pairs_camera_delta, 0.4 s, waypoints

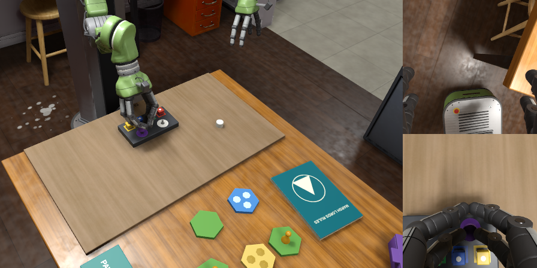R -164 -32 1063, 19 88 43, -79 40 -47, 0, tips 18 -7 146, 18 6 146, -18 12 147, -18 -13 147. L 167 -362 1398, 1 85 53, -52 46 -72, 126, tips 18 74 147, 18 -74 147, -18 -74 147, -18 74 147. Camera 832, 7 -70 -71

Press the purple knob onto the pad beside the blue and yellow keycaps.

R: position x=-1 y=+5 z=+5 rotation rx=-0.1 ry=+0.1 rz=-0.1 thumb thumb_x=+0 thumb_y=+2 thumb_z=-1 index index_x=+0 index_y=-2 index_z=-1 middle middle_x=+0 middle_y=-7 middle_z=-3 ring ring_x=+0 ring_y=+8 ring_z=-3 | L: position x=+0 y=+0 z=+0 rotation rx=+0.0 ry=+0.0 rz=+0.0
